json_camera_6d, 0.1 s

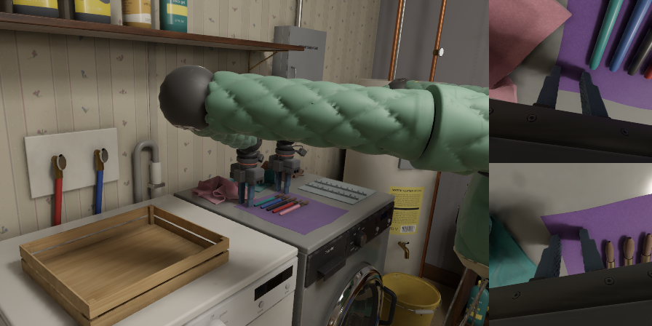R 138 96 1338, -4 97 26, 72 21 -66, 26. L 4 127 1200, -4 97 25, 72 20 -66, 27. Base. Camera 449, 4 -97 -26
{"right": {"position": [0.138, 0.096, 1.338], "rotation": [0.689, -0.160, 0.706, 0.723, 0.207, -0.659], "gripper": 0.026}, "left": {"position": [0.004, 0.127, 1.200], "rotation": [0.691, -0.159, 0.705, 0.722, 0.200, -0.662], "gripper": 0.027}, "base": [0.000, 0.000, 0.000]}

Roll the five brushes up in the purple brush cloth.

{"right": {"position": [0.138, 0.100, 1.339], "rotation": [0.689, -0.161, 0.706, 0.723, 0.207, -0.659], "gripper": 0.026}, "left": {"position": [0.004, 0.130, 1.201], "rotation": [0.691, -0.158, 0.706, 0.722, 0.200, -0.662], "gripper": 0.027}, "base": [0.000, 0.000, 0.000]}
